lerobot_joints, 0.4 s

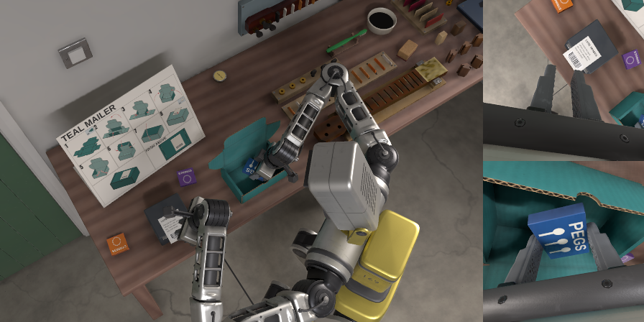R joints 93 43 -95 133 -114 86 -91, 385 -118 67, 40 2 -92, -5 100 0, 54. L joints 120 53 -80 111 -87 105 70, 432 233 304, 46 10 -88, 21 -98 0, 20. Torso joints 331. Base. Camera 80 569 1638, 21 -39 -90, -88 -48 1
{"right_j1.pos": 93.0, "right_j2.pos": 42.9, "right_j3.pos": -94.6, "right_j4.pos": 133.0, "right_j5.pos": -114.0, "right_j6.pos": 85.6, "right_j7.pos": -91.5, "right_grip.pos": 49, "left_j1.pos": 120.1, "left_j2.pos": 52.5, "left_j3.pos": -80.1, "left_j4.pos": 111.2, "left_j5.pos": -87.0, "left_j6.pos": 105.3, "left_j7.pos": 69.6, "left_grip.pos": 18, "t1.pos": 330.6, "forward.pos": 0.0, "left.pos": 0.0, "turn_left.pos": 0.0}

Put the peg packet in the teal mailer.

{"right_j1.pos": 87.2, "right_j2.pos": 42.9, "right_j3.pos": -99.1, "right_j4.pos": 130.5, "right_j5.pos": -122.9, "right_j6.pos": 81.6, "right_j7.pos": -91.6, "right_grip.pos": 47, "left_j1.pos": 120.1, "left_j2.pos": 52.5, "left_j3.pos": -80.1, "left_j4.pos": 111.2, "left_j5.pos": -87.0, "left_j6.pos": 105.3, "left_j7.pos": 69.6, "left_grip.pos": 18, "t1.pos": 330.7, "forward.pos": 0.1, "left.pos": 0.0, "turn_left.pos": 0.0}
